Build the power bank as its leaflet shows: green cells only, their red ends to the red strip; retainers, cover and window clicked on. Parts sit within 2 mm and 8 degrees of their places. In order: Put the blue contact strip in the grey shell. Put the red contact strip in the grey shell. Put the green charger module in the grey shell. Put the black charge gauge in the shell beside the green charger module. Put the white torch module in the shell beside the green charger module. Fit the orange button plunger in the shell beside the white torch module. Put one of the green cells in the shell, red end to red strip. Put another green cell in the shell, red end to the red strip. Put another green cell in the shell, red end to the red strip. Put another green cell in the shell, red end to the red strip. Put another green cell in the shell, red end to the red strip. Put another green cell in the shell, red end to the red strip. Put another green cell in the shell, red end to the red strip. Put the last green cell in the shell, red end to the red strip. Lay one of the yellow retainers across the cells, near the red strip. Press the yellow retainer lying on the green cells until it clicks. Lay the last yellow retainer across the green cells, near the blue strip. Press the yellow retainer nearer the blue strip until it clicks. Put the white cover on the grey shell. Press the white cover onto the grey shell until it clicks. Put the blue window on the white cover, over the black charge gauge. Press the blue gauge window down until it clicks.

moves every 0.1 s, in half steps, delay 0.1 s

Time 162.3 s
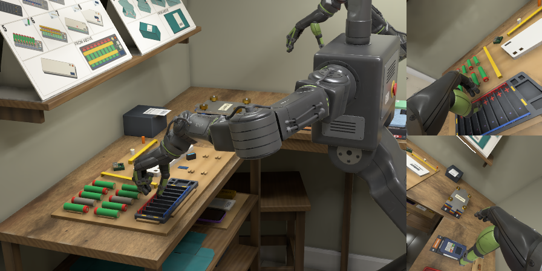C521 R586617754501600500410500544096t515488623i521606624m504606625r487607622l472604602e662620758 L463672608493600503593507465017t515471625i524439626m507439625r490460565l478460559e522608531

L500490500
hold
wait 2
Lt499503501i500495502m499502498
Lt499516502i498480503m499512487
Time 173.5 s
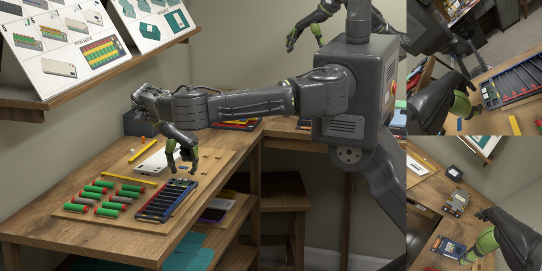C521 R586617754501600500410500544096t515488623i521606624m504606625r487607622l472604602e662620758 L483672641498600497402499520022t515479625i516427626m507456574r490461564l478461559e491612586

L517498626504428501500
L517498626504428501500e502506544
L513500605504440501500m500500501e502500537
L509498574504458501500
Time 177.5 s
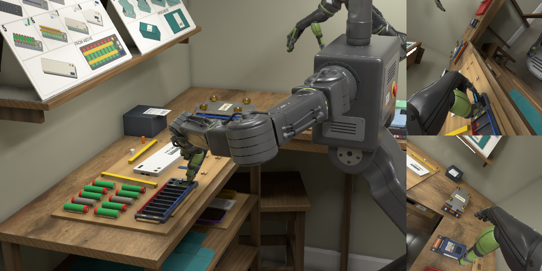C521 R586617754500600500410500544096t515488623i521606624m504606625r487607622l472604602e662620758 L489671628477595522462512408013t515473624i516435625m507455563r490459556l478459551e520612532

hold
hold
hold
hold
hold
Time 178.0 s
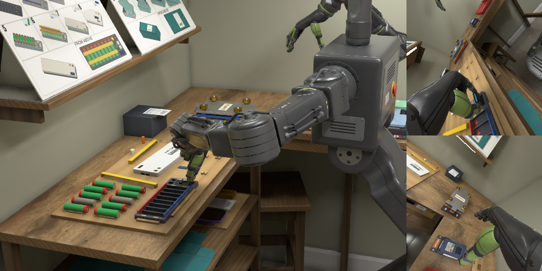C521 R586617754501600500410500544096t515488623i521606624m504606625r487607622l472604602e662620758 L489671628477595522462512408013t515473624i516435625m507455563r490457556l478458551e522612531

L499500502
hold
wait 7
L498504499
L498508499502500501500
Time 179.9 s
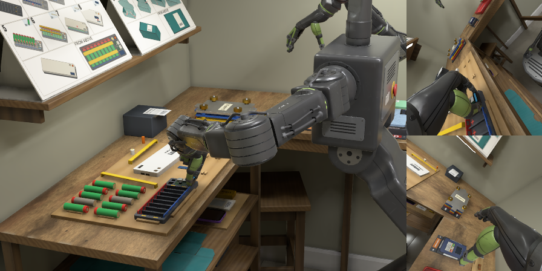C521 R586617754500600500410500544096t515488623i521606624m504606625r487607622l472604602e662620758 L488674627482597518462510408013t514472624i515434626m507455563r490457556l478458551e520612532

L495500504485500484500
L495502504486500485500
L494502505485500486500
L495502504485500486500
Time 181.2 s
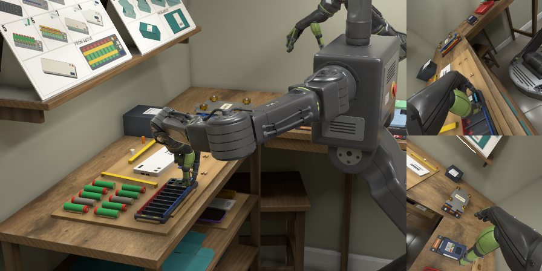C521 R586617754501600500410500544096t515488623i521606624m504606625r487607622l472604602e662620758 L487675628499600502464502407013t515473624i515434626m507455563r490457556l478458551e511613541

Lt500504500i500496500
Lt500504500i500496500
Li500497500
hold
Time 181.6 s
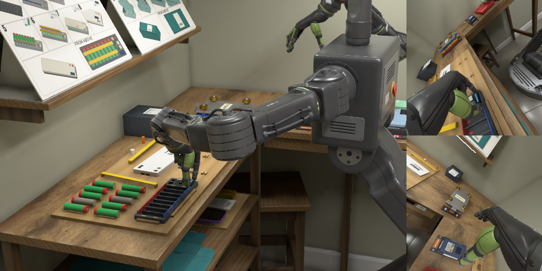C521 R586617754501600500410500544096t515488623i521606624m504606625r487607622l472604602e662620758 L487675628499600502464502407019t514476624i515430626m507455563r490457556l478458551e511613541

Lt501502500
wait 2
L499490502t501496500i500506499m499501512r500503510l501503509
L495476506500498500500
L483470522500492500500t500496500
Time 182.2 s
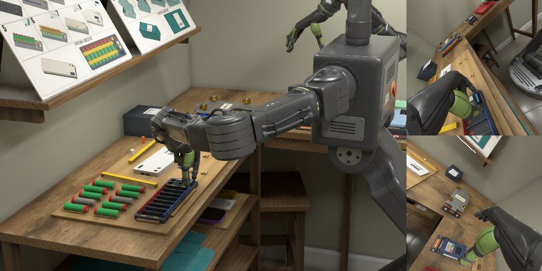C521 R586617754501600500410500544096t515488623i521606624m504606625r487607622l472604602e662620758 L487674628499600502464502407017t515476624i515432625m506457570r490459561l479461556e511613541

L467478547500482500500t500496500i500502500m500500502
L448488571500474500500t500499500
L437496590498468499500t500495499i500506499m500500498r500500499l500499499e450494573
L431500598498466499500t500499500i500501500m500499500r500500501l500499500
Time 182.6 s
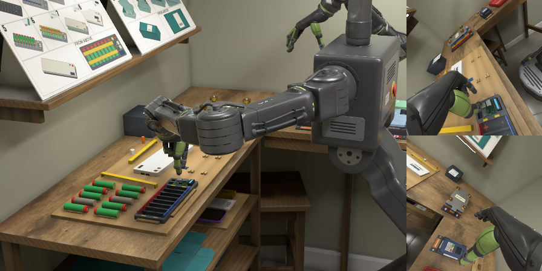C521 R586617754501600500410500544096t515488623i521606624m504606625r487607622l472604602e662620758 L479670640499600502478502403012t515472624i515435625m506457574r490460566l479461559e506612548

L428500601499466502500t500495499i500505499m500500499r500500499l500500499
L428500601500464503500t500501501i500498501m500500501r500500501l500500501
L428498601500464503500e466494602
Re496502502 L430498600500464500500e475490606
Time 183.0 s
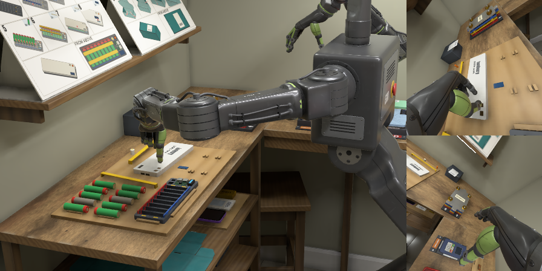C521 R586617754501600500410500544096t515488623i521606624m504606625r487607622l472604602e662620758 L464670662500600501504501400008t515470624i515437625m506456573r490460566l478461559e495612567

L430500600500464500500e480492613
L429502597500466503500e489500614
L433500592500468503500e498502619
L447506573500472503500
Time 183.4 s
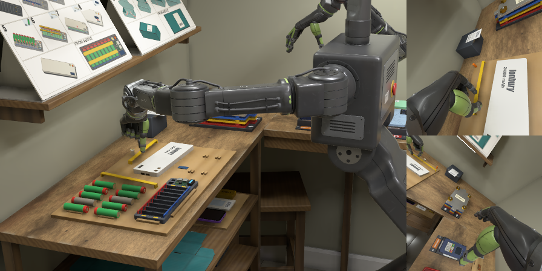C521 R585617755501600500410500544096t515488623i521606624m504606625r487607622l472604602e662620758 L448670684500600500528500404010t515471625i516436626m506456574r490460566l478461560e491611592

L465512549500482503500
L480512523500490503500
hold
hold
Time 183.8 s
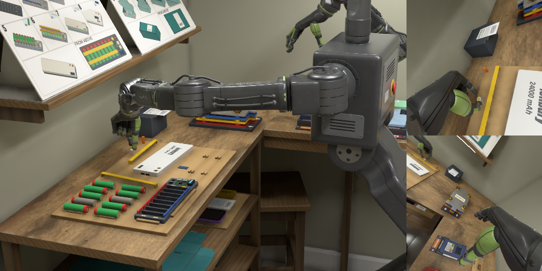C521 R586617755501600500410500544096t515488623i521606624m504606625r487607622l472604602e662620758 L442672693500600500540500408010t515471625i516436626m506456574r490460566l478461560e492613608

hold
hold
hold
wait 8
L502506497
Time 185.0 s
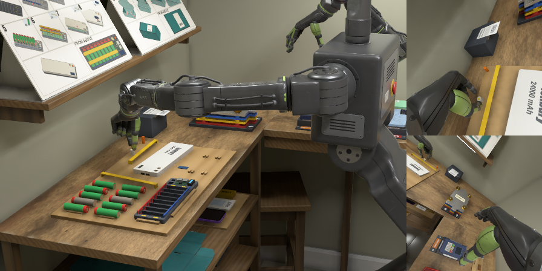C521 R586617755501600500410500544096t515488623i521606624m504606625r487607622l472604602e662620758 L442672693499600500540501408010t515471625i516436626m506456574r490460566l478461560e492613608

L502514497
L500518497
L498514499t500494500i500506500
L501508498
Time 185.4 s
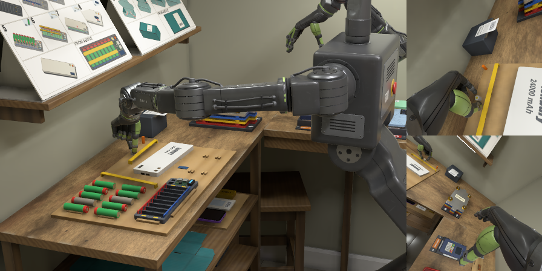C521 R586617755501600500410500544096t515488623i521606624m504606625r487607622l472604602e662620758 L442675693499600500540501408010t515471625i516436626m506456574r490460566l478461560e492614608

Lt500494500i501507500
Lt500495500i501507500
Lt500497499i501504499
Lt500492497i501508496m500500498r500500498l501500498
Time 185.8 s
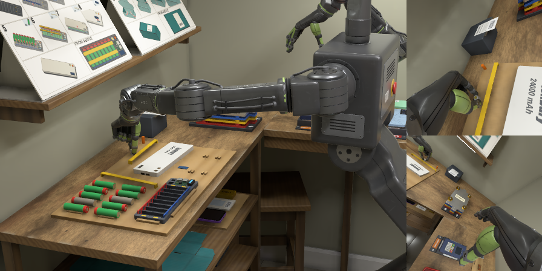C521 R586617755501600500410500544096t515488623i521606624m504606625r487607622l472604602e662620758 L442676693499600500540501408002t515466625i516442627m506456574r490460566l478461560e492615608

L501496496t501489496i501510495m500500497r500500497
L503482492500498500500m500500497r500500497l501500497
L508470483498494499500t502489497i502510497m500500497r500500497
L523474457495484496500m500500497r500500497l501500498
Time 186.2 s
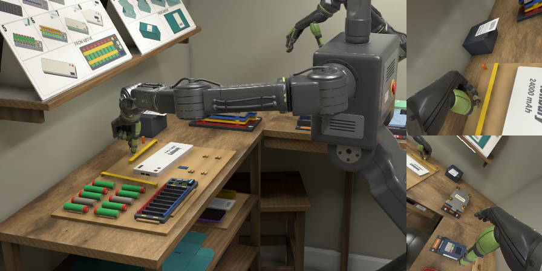C521 R585617755501600500410500544096t515488623i521606624m504606625r487607622l472604602e662620758 L442674692499600500541500409001t515465624i516443625m506456571r490460563l479461557e492614607

Re499500502 L536486427494474495500m500500497r500500497l500500498e491450423
L547494405492466494500
L554496393490462493500m500500497r500499497l500500498
L556496387489458492500
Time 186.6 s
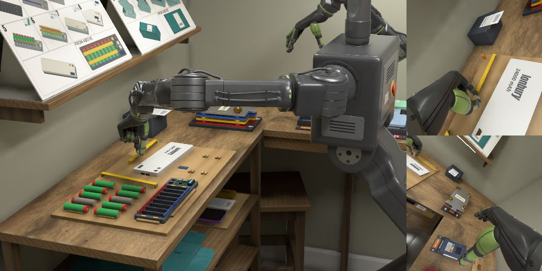C521 R586617754501600500410500544096t515488623i521606624m504606625r487607622l472604602e662620758 L450672676503600495558494419001t515465624i517443626m506456568r490460560l479461555e491605592

L556498387490458490500m500500497r500499497l500499498
L556498387491458488500e522476414
L556500387491460488500t503489497m500499498r500499498l500499498
L552500391491460488500t500495498i500505498m500499498
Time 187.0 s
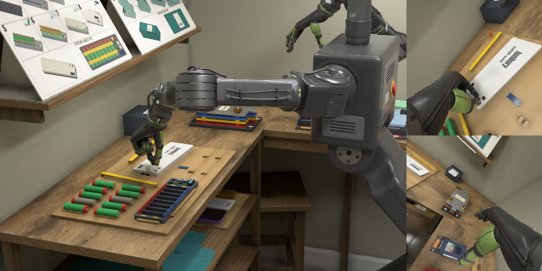C521 R586617754501600500410500544096t515488623i521606624m504606625r487607622l472604602e662620758 L463672652512599491579485441000t516460623i517448624m506456564r490459557l478460552e494598572

L547500398491464488500t500495498i500505498r499499499l500499499
L533498430494476491500t499500502i499500502m500501511r500501510l501502508
Lt500500502i500500502
Lt500498501i500502500
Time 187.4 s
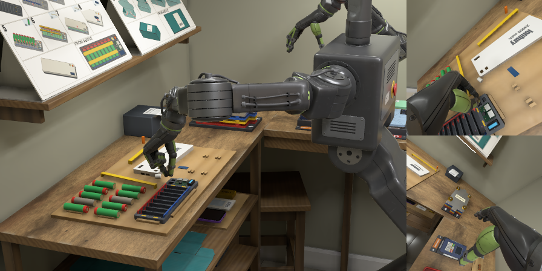C521 R586617754501600500410500544096t515488623i521606624m504606625r487607622l472604602e662620758 L472672634520598491589478460000t515460624i516447626m506457569r490460562l479461556e501598556

L499498502498500499500t501496499i501505499m500500502
Lt501491497i502509497m500500498r500500498l500499499
L498498499t501494498i501506498m500500497r500500497l500500497
Lt500496499i500503499m500500497
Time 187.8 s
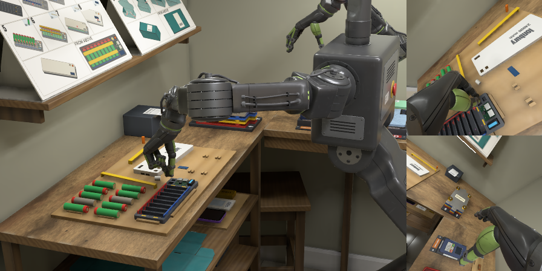C521 R586617754501600500410500544096t515488623i521606624m504606625r487607622l472604602e662620758 L471672634521597491589477460000t515460625i517450625m506456573r490460565l479461558e501598556

Lt500497499i499499500m500500499l500500499
Li500499500m500500501r500500501l500500501
Lm500500502l500500502
Lm500500502r500500502
Li500499500m500500502
Ll500500501
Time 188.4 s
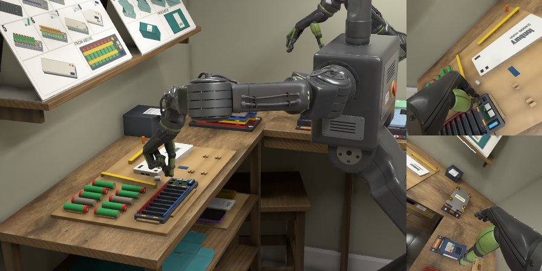C521 R586617754501600500410500544096t515488623i521606624m504606625r487607622l472604602e662620758 L471672634521597491589477460000t515461625i517450625m506456574r490460565l479461559e501598556

hold
hold
hold
Lt500497499
Li500498500
hold
Lt500496499i500499500
hold
hold
hold
hold
Li500498500
hold
Lt500497499
hold
hold
Lt500496499
Li500499500
hold
hold
Lt500497499
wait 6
Lm500500499
hold
Lt500496499
hold
Li500498500
hold
hold
hold
hold
hold
Lt500497499
hold
hold
Lt500496499
hold
hold
hold
Lt500497499
hold
hold
Lt500496499
Ll500500499
hold
hold
Lt500497499
hold
hold
Lt500496499
hold
hold
L494498505504492505500
L486500512506480512500t500499499i499496501
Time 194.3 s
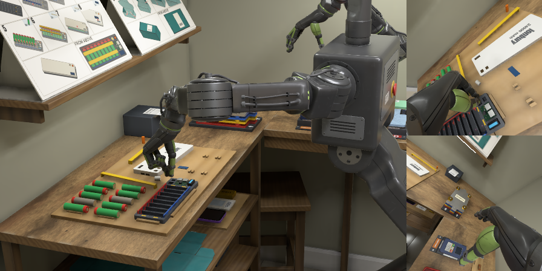C521 R586617754501600500410500544096t515488623i521606624m504606625r487607622l472604602e662620758 L471672634521597491589477460000t514462625i518450625m506456573r490460565l478461558e501598556

L477504523506466522500t500506500i499488502m500500501l501500501
L473506529505456529500t500513500i498482501r500500501
L477504527505460526500t500513500i498483500
L484502518504472518500t501508499i499490498
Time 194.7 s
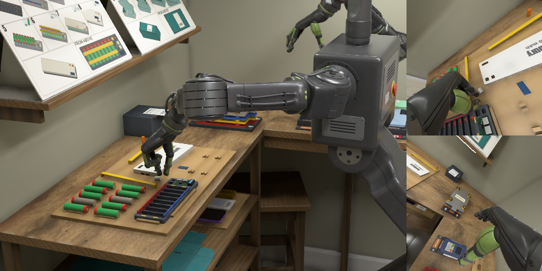C521 R586617754501600500410500544096t515488623i521606624m504606625r487607622l472604602e662620758 L466673639508600498598492481004t514467625i517441627m506456574r490460566l479461559e498599562

L491500508503486510500t500502500i499496499
hold
Lt500499500
hold
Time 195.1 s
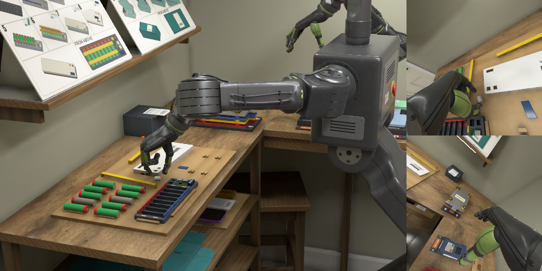C521 R586617754501600500410500544096t515488623i521606624m504606625r487607622l472604602e662620758 L464673642499600501600501494016t514475624i515432626m506456574r491460566l479461559e496600567

hold
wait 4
L500508497
L500518497
L500522497
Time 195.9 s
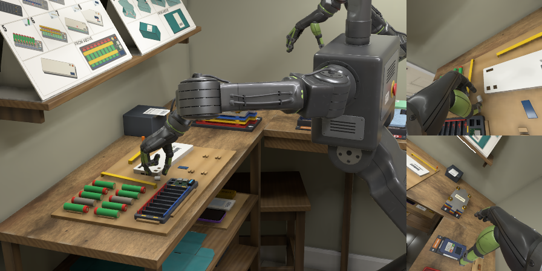C521 R586617754501600500410500544096t515488623i521606624m504606625r487607622l472604602e662620758 L464674642499600501600501494015t515474624i515432626m506456574r491460566l479461559e496601567

L500518497t500496500i500504500e498502506
L501512498
L501502498500502500500t500496500i500504500
Lt500497500i500505500
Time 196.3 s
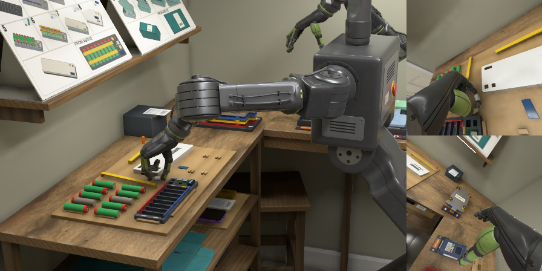C521 R586617754501600500410500544096t515488623i521606624m504606625r487607622l472604602e662620758 L463677642499600501600501494010t515470624i515434626m506456574r491460566l479461559e496602568

Lt500497500
L501502498t500497500i501507499
Lt500497500i501507499
Lt500497500i501506499
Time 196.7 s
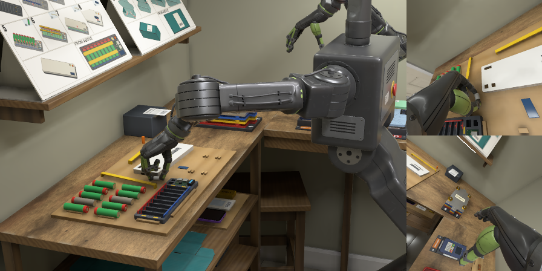C521 R586617754501600500410500544096t515488623i521606624m504606625r487607622l472604602e662620758 L463677642499600500600501493005t515467624i515437626m506456574r491460566l479461559e496601567

Lt501500500i500502499
Lt500496499i501507498m500500499r500500499l500500499
L503500500t501492498i502510497m500500497r500500497l500500497
L503492500500498500500
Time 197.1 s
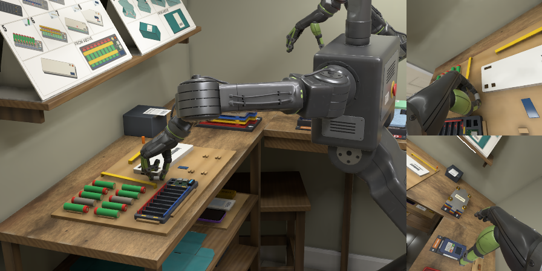C521 R586617754501600500410500544096t515488623i521606624m504606625r487607622l472604602e662620758 L464677642499600500600501493004t515466624i515438626m506456573r491460566l479461559e496602567

L507484500500492500500i501510497m500500497r500500497l501500497
L523484510500474500500t500492497m500500497r499500497
L544492518500452500500m500500497l501499498
L564498528500430500500m500500497r500500497l500500498e477506593
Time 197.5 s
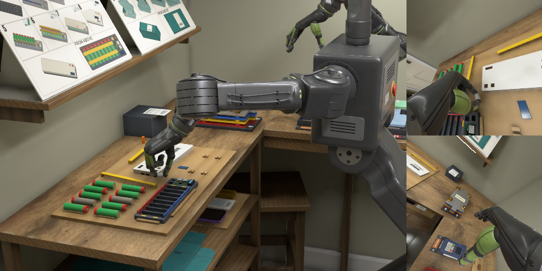C521 R586617754501600500410500544096t515488623i521606624m504606625r487607622l472604602e662620758 L467675643499600501600501507003t515466624i515440625m507456569r490460561l479461555e495601570

L573498533500418500500e480510610
L561498526497432500500t501492498m500500497r500499497l500500498e487514593
L541498516498454499500e496512562
L519500504500478500500m500500497r500499498l500499499
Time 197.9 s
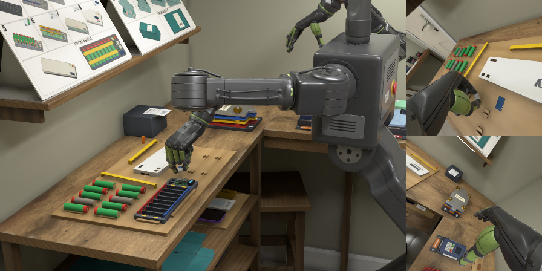C521 R586617755501600500410500544096t515488623i521606624m504606625r487607622l472604602e662619758 L481675649499600500584501554003t515466624i515440625m507456566r490459558l479461553e491603590

L507498498500494500500
hold
Lm500499499r499499499l500499499
L500500500
hold
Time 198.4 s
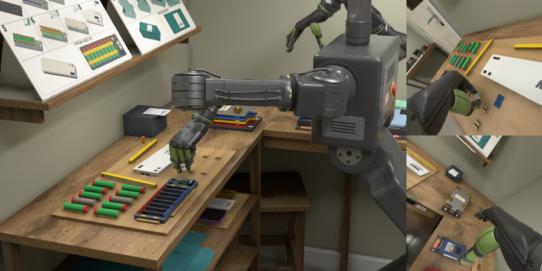C521 R586617754501600500410500544096t515488623i521606624m504606625r487607622l472604602e662620758 L482675649499600500581501559004t515466624i516440625m507455564r490458557l478460552e491604593

L498500499
L498502499
hold
hold
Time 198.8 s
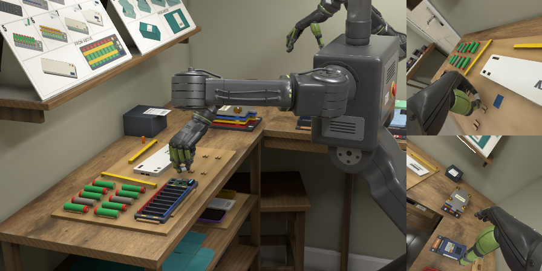C521 R586617754501600500410500544096t515488623i521606624m504606625r487607622l472604602e662620758 L482675650499600500581501559004t515466624i516440625m507455563r490458556l478459551e491604593

hold
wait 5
L502504497498498503500
L504510498494498505500
L504510498
